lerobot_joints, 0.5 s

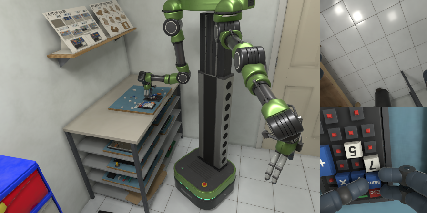R joints 55 -15 109 -40 -97 -88, 183 -484 44, 0 0 -100, 88 48 0, 11, tips 0 -14 129, 12 14 131, -12 14 131. L joints 50 78 3 -31 -107 -52, 468 760 295, 0 0 -100, -100 0 0, 126, tips 0 75 145, 12 -74 147, -12 -74 147. Torso joints 771. Base. Camera 1117 954 906, -51 -70 -49, -77 63 -10
{"right_j1.pos": 54.8, "right_j2.pos": -15.1, "right_j3.pos": 109.2, "right_j4.pos": -39.9, "right_j5.pos": -97.2, "right_j6.pos": -87.7, "right_grip.pos": 9, "right_thumb_x.pos": 0.0, "right_thumb_y.pos": -13.9, "right_thumb_z.pos": 129.0, "right_index_x.pos": 11.5, "right_index_y.pos": 14.1, "right_index_z.pos": 130.6, "right_middle_x.pos": -11.5, "right_middle_y.pos": 14.2, "right_middle_z.pos": 130.8, "left_j1.pos": 49.7, "left_j2.pos": 77.9, "left_j3.pos": 3.0, "left_j4.pos": -30.8, "left_j5.pos": -107.1, "left_j6.pos": -51.9, "left_grip.pos": 100, "left_thumb_x.pos": 0.0, "left_thumb_y.pos": 75.2, "left_thumb_z.pos": 145.4, "left_index_x.pos": 11.5, "left_index_y.pos": -74.1, "left_index_z.pos": 146.5, "left_middle_x.pos": -11.5, "left_middle_y.pos": -74.1, "left_middle_z.pos": 146.5, "t1.pos": 770.9, "forward.pos": 0.0, "left.pos": 0.0, "turn_left.pos": 0.0}

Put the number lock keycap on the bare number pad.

{"right_j1.pos": 54.8, "right_j2.pos": -15.2, "right_j3.pos": 109.0, "right_j4.pos": -39.9, "right_j5.pos": -97.1, "right_j6.pos": -87.6, "right_grip.pos": 17, "right_thumb_x.pos": 0.0, "right_thumb_y.pos": -19.4, "right_thumb_z.pos": 129.7, "right_index_x.pos": 11.5, "right_index_y.pos": 20.3, "right_index_z.pos": 130.9, "right_middle_x.pos": -11.5, "right_middle_y.pos": 20.2, "right_middle_z.pos": 131.0, "left_j1.pos": 49.7, "left_j2.pos": 78.0, "left_j3.pos": 2.7, "left_j4.pos": -30.8, "left_j5.pos": -107.0, "left_j6.pos": -51.9, "left_grip.pos": 100, "left_thumb_x.pos": 0.0, "left_thumb_y.pos": 75.2, "left_thumb_z.pos": 145.4, "left_index_x.pos": 11.5, "left_index_y.pos": -74.1, "left_index_z.pos": 146.5, "left_middle_x.pos": -11.5, "left_middle_y.pos": -74.1, "left_middle_z.pos": 146.5, "t1.pos": 770.9, "forward.pos": -0.1, "left.pos": 0.0, "turn_left.pos": 0.0}
